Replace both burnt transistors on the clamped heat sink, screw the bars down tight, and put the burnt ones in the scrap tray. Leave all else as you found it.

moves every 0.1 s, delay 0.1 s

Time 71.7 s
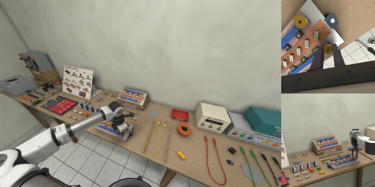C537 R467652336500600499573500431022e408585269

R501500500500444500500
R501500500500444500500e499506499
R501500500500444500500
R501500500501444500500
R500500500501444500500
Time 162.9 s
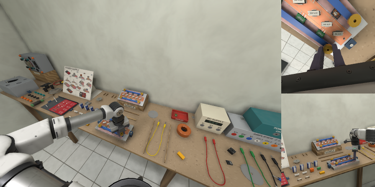C537 R467653336501600500589500545022e410569271

R500503500500556500500
R500503500500556500500
R500503500500556500500
R500503500500556500500
R500503500500557500500
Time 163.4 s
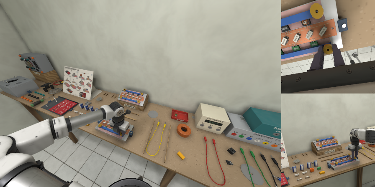C537 R467653336500600500588500453022e410570271

R500503500500557500500
R500503500500556500500
R500503500500556500500e498507498
R500503500500556500500
R500503500500556500500
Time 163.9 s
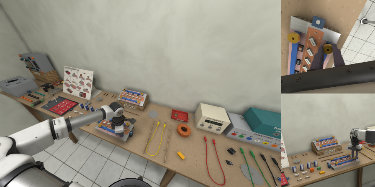C537 R467653336500600500510500400022e409572270

R500503500500556500500
R500503500500556500500
R500503500500556500500
R500503500500557500500
R500503500500557500500
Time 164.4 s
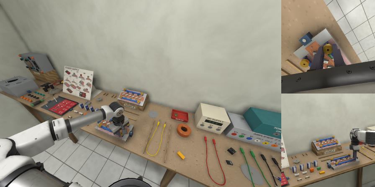C537 R467653336500600500423500436022e409573270

R500503500500556501500
R500503500500556501500
R500503500500556500500
R500503500500553500510
R500503500500535500500
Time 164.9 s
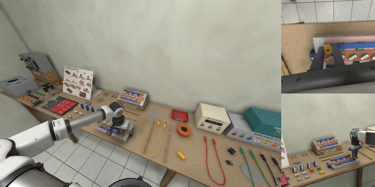C537 R467653336500600501404500528022e409573270

hold
hold
hold
hold
hold
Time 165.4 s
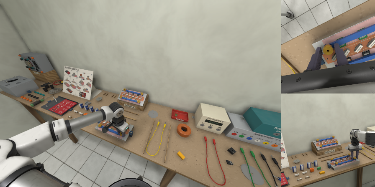C537 R467653336500600501417500555032e409573270

hold
R499500500500479500500e500502500
R499500500500457500500
R500500500500445500500
R500500500500444500500
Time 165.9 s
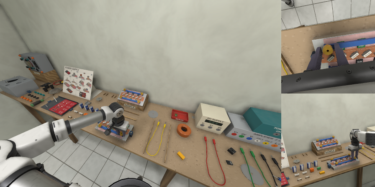C537 R467653336500600501402500520032e409574269

R500500500500444500500
R500500500500444500500
R500500500500444500500
R500500500500444500500e501501502
R500499500500444500500
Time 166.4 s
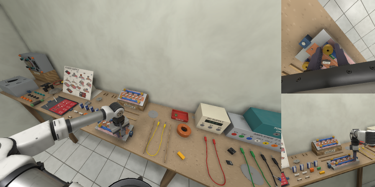C537 R467653336499600500429500430032e409572270

R500499500500444499500
R500500500500444500500
R500500500500444500500
R501500500500445500500
R500500500500445500500
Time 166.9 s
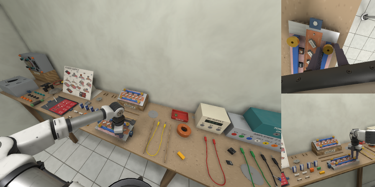C537 R467653336500600500519500402032e409572271

R500500500500444500500e500500500
R500500500500444500500
R500500500501444500500
R500500500500444500500
R500500500500444500500
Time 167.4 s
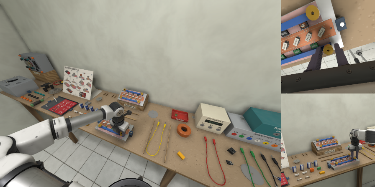C537 R467653336500600500592500461032e410571270

R500500500500444500500
R500500500500444500500e500499499
R500500500500444500500
R500500500500444500500
R500499500500445500500
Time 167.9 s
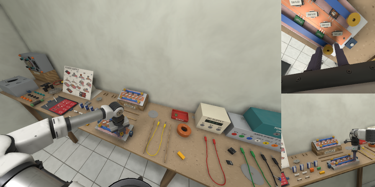C537 R467653336501600500583500555032e410569270

R500500500500445500500
R500500500500444500500
R500500500500444500500e501498501
R500500500500448500500
R500500500500466500500
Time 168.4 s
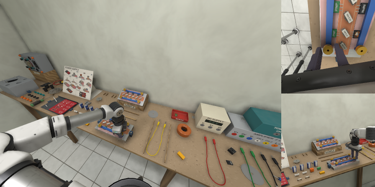C537 R467653336500600500501500600032e410567271

R500500500500486500500
hold
R500500500500500500468
hold
hold
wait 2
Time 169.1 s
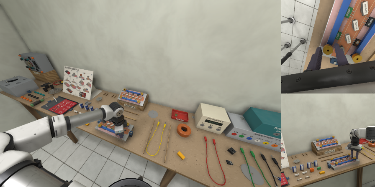C537 R467653336500600500480500598032e411566271

hold
hold
hold
R500500500500522500500
R500500500500544500500
R500500500500555500500
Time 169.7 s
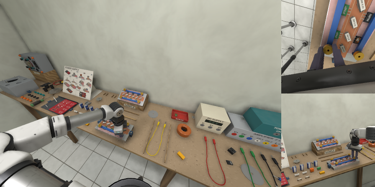C537 R467653336500600500499500600022e411566271

R500500500500556500500
R500500500500556500500
R500500500500556500500
R500500500500556500500
R500500500500556500500
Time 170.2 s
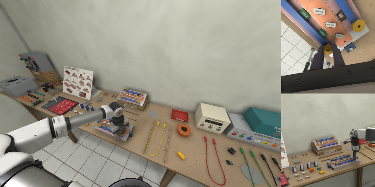C537 R467653336501600500583500556022e410568270

R500500500500556500500
R500500500500556500500
R500500500500556500500
R500500500500556500500
R500500500500556500500
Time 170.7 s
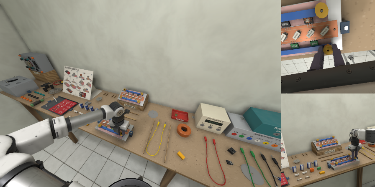C537 R467653336500600499593500462022e410570271

R500500500500556500500
R499500500500556500500e498505498
R499500500500556500500
R499500500500556500500
R499500500500556500500
